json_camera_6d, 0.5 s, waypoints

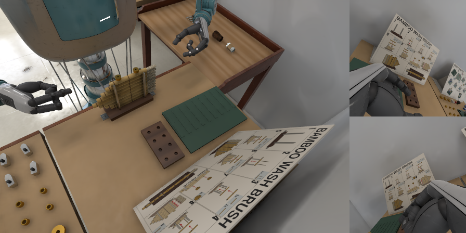R -280 -63 503, 80 -26 54, 56 67 -49, 0, tips 21 44 80, 18 47 124, 6 43 75. L 23 -226 642, -81 56 -20, -59 -77 23, 24, tips 15 -20 124, 16 -74 126, 7 -43 74. Base. Camera 586, 9 -54 -84
{"right": {"position": [-0.280, -0.063, 0.503], "rotation": [0.234, -0.692, -0.683, 0.555, 0.671, -0.491], "gripper": 0.000, "thumb": [0.021, 0.044, 0.080], "index": [0.018, 0.047, 0.124], "middle": [0.006, 0.043, 0.075]}, "left": {"position": [0.023, -0.226, 0.642], "rotation": [0.028, -0.301, -0.953, -0.591, -0.774, 0.227], "gripper": 0.024, "thumb": [0.015, -0.020, 0.124], "index": [0.016, -0.074, 0.126], "middle": [0.007, -0.043, 0.074]}, "base": [0.000, 0.000, 0.000]}

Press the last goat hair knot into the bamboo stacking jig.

{"done": true}
